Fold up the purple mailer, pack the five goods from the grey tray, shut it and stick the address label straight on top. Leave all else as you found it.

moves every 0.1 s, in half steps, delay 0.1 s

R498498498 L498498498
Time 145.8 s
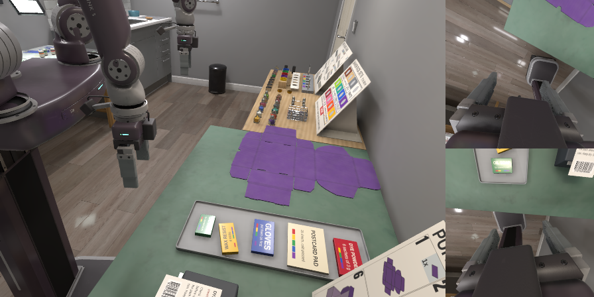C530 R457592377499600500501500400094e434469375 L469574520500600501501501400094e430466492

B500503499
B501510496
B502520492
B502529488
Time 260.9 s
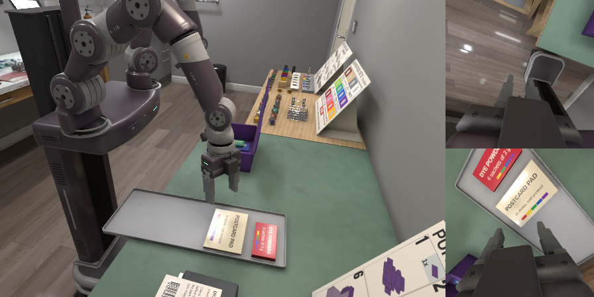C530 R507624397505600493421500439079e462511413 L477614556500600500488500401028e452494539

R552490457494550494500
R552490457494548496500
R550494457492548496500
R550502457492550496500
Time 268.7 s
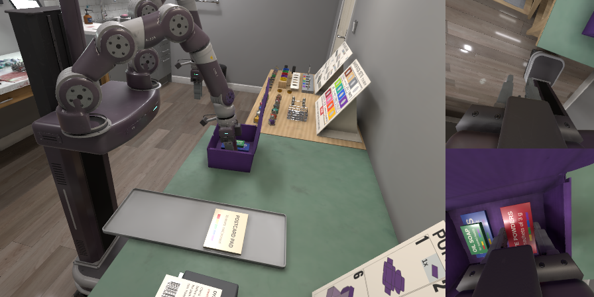C530 R515639471520598496484500401056e468525456 L477614557500600500488500401028e452494539

R498506498500498500515
R498506498500498500511
hold
hold
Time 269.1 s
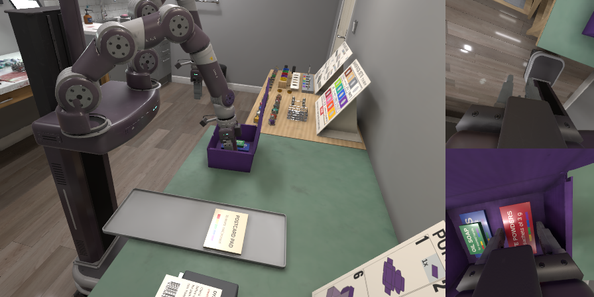C530 R515640471520598497485500401071e469525456 L477614557500600500488500401028e452494539

hold
hold
hold
R498478498 L528498469500500500494
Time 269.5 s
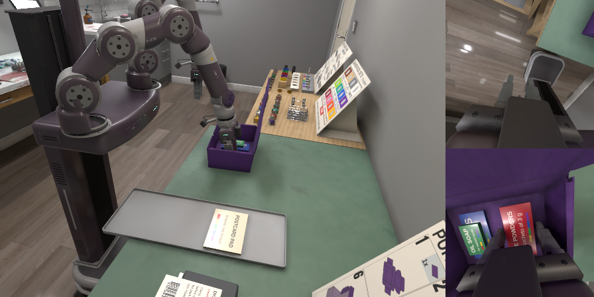C530 R515640471520598497485500401067e469525456 L477614557500600500488500401028e452494539

R498454498 L559500437498502500489
R498432498502500508500 L570500424
R492418498507500520500 L570498424496502500494
R476418501511500525500 L570498424494502498500
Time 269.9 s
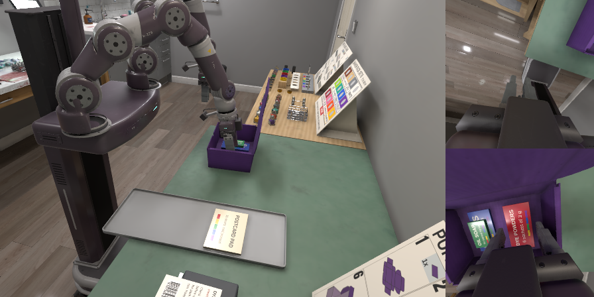C530 R515631471518598497485500401067e466519454 L488614546499600500487500401017e458495534

R464428502511500527500 L570500424494502498497
R472456501507500518500 L568500424
R488486501504500508500 L570500424496502498493
L570500424494504498500
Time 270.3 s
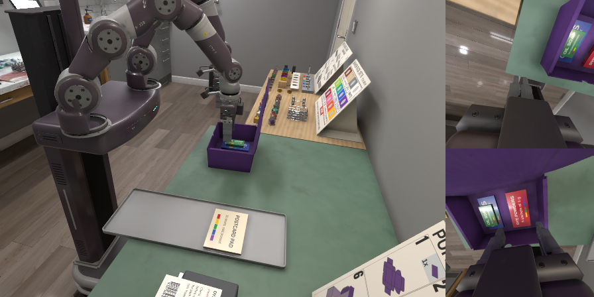C530 R510617472502600504484505401067e462511450 L504614530499600498486498401007e467499527

R498498492500500500460 L564500423
R490498460500500500460 L532498418
R482498425500500500460 L497498412
R479496407500500500473 L481496407
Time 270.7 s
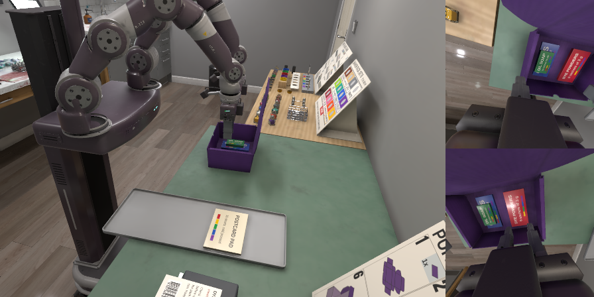C530 R509617468501600505484505401027e462510448 L517615513498600496484496401000e474503518

R479498407 L479496407
R481500409498500500500 L481498409
R481500409498500498500 L481500409498500498500
R481498409 L481498409
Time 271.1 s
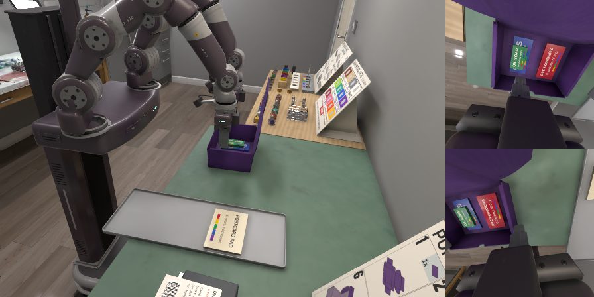C530 R505616448501600506484506401000e460507437 L513614493500600496484496401000e472503508

R477498407498502498500 L479498409498502498500
R477498407496502496500 L481498409496502496500
R479498409 L481498409496502496500
R479498409498502498500 L481498409498502498500
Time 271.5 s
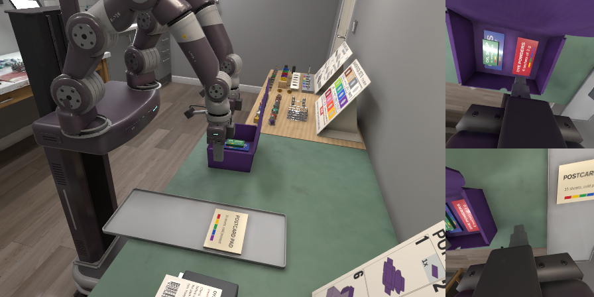C530 R502616428504600505484506402000e456504426 L510614473502600495484496401000e470504497

R479498409498502498500 L483498409498502498500
R479498409496502496500 L483498409498502496500
R481498409 L481498409498502496500
R483498409498502498500 L485498409496502496500
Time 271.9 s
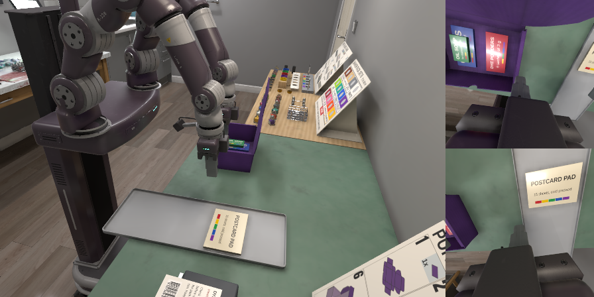C530 R498616408506600505483506402000e453503416 L506614452504600495482496402000e467507487

R489500408498502496500 L493500410
R499502410 L501502410498502498500
R507504412496502498500 L509504409498502496500
R517506411496502496500 L521506411498502496500
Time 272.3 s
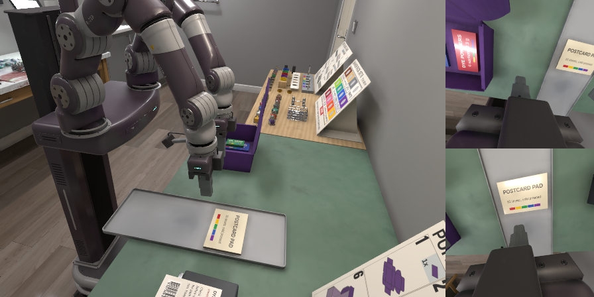C530 R496617385509600505482506402000e452506403 L505615429506600494481496402000e466517473

R526508415 L530510414498504496500
R530520420498502498500 L532522420
R530536428496502496500 L532536428496502496500
R523556447 L525558449
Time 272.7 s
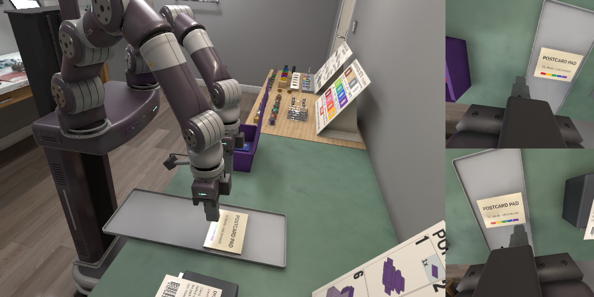C530 R501620369510599504481506402000e455513395 L511618413508600494479496402000e469528465

R514566467498502498500 L514570469
R507544486 L507546486
R502514498
R498500502 L498498502
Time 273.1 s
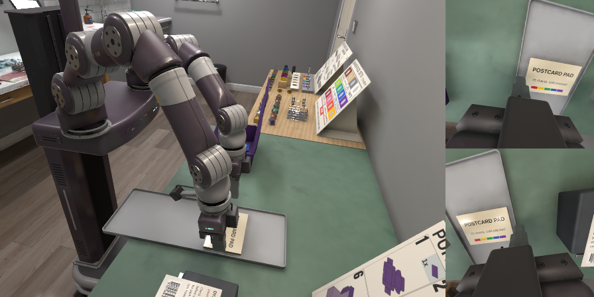C530 R505632360511599504480506402000e460524388 L515630404509599493479495402000e472544459

hold
hold
hold
hold
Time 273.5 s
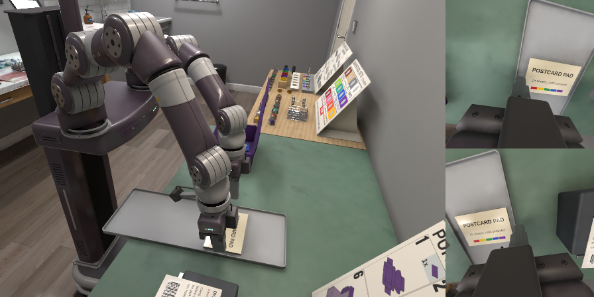C530 R505632360512599503480505402000e460524388 L515630404509599493479495402000e472544459

R500496504
hold
hold
R498498502
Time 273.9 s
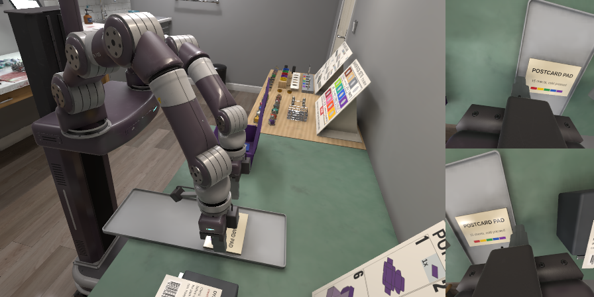C530 R505632360512599503480505402000e460524388 L515630404509599493479495402000e472544459

hold
R503504518 L503508514500500500540
R512514547 L510526536500500500540
R513522551 L510534540500500500540
R505524528 L505532522500500500518
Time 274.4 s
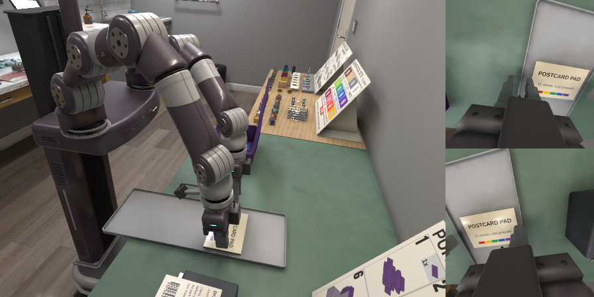C530 R507635366511599503480505402000e462524390 L517634409509599493479495402040e473544461

R500522508 L500524506
R498518500 L496518500
R498514500 L498512500
R498510502 L498510504
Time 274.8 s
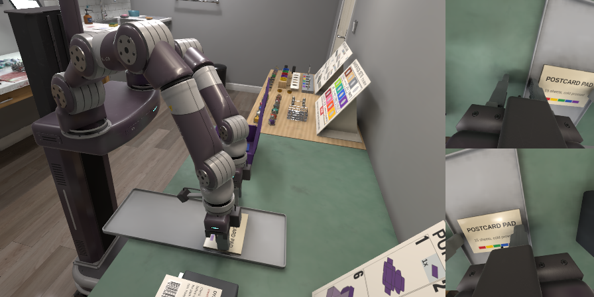C530 R508640368511599503480505402000e464527391 L517640410509599493479495402046e475546461

R498506504 L498508504
hold
hold
hold
hold
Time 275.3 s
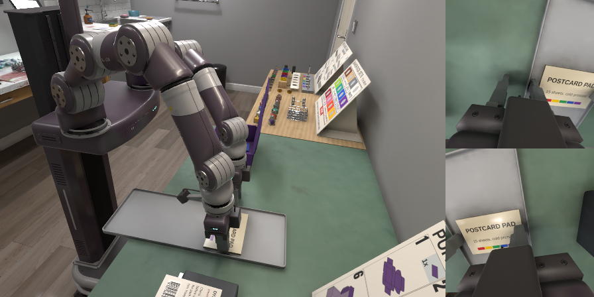C530 R507640368512599502480505402000e465528390 L517641410509599493479495402045e475548461

R498506508
R501506512
R501506516
R501506514
R501506514
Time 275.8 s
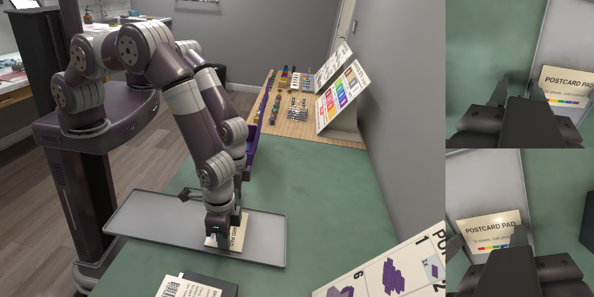C530 R508640369512599502480505402000e465528391 L517641410509599492479495402045e475548461

R501506516
hold
R499504512
R499496510
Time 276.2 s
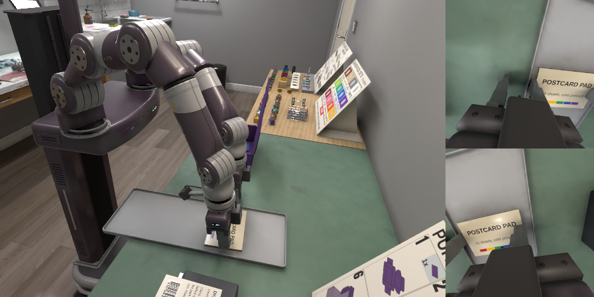C530 R508640371511599502480504402000e466527392 L517641410509599493479495402045e475548461

R498488500502500500540
R490486456502500500540 L498502502
R482492419502500500540
R485500441500500500512
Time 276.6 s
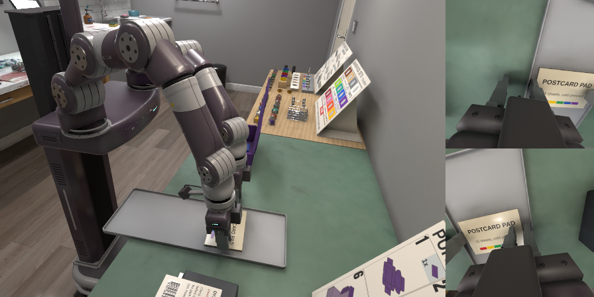C530 R507638368511599503480505402033e464527390 L517641410509599492479494402046e475548461

R493504480
R498506502
R500510504
R500512502
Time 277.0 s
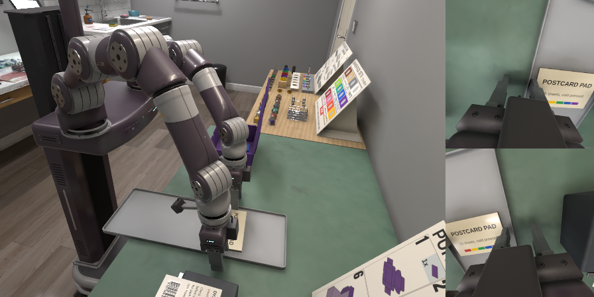C530 R506640360511599503480505402045e463530386 L517641410509599492479494402046e475547461

R498512502
R498506502
hold
hold
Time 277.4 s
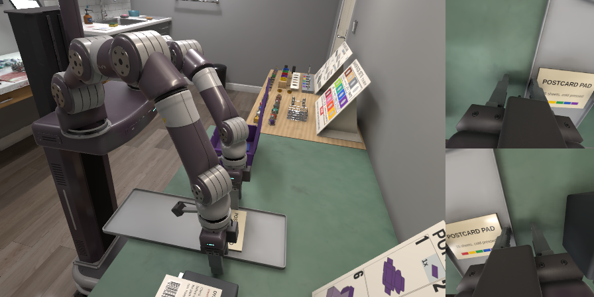C530 R506642360511599503480505402046e463531385 L517641410509599492479494402046e475547461

R500500506 L498500504
R500498508
R501498510 L498500502
R501498510 L498500500
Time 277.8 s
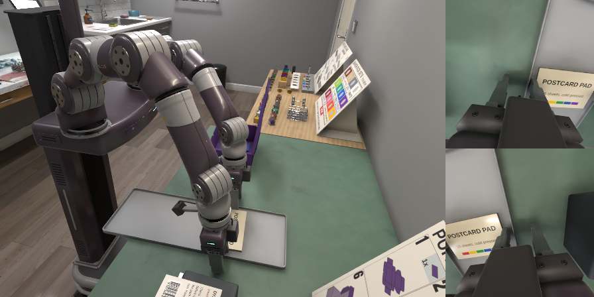C530 R506642360511599503480505402045e464531386 L517641410509599492479495402046e475547461

R501498510 L496500498
R501498510 L496500496
hold
hold
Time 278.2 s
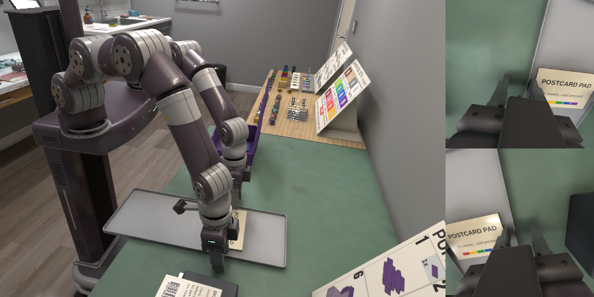C530 R506642361511599502480504402043e464531387 L517640410509599493479495402044e475548460

R498492508 L496492496
R498478508 L496480496
R499448510 L496448498
R497420516 L494418504
